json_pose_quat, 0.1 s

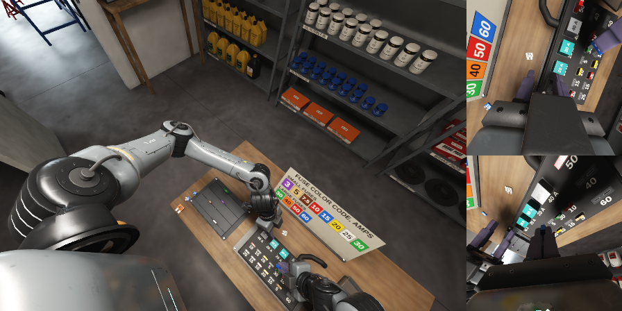R 331 -57 120, -7 40 -91, -53 -79 -31, 8. L 388 58 98, 8 -43 -90, -94 -34 8, 41. Base. Camera 196 55 894, 26 40 -88, 84 -55 0
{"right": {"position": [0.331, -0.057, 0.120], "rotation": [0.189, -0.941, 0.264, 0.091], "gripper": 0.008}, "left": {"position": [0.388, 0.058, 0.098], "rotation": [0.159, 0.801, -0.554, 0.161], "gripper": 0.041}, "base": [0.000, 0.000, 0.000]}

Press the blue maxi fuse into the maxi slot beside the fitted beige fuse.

{"right": {"position": [0.321, -0.097, 0.117], "rotation": [0.097, -0.895, 0.431, 0.068], "gripper": 0.000}, "left": {"position": [0.412, 0.039, 0.089], "rotation": [0.099, 0.838, -0.529, 0.093], "gripper": 0.030}}
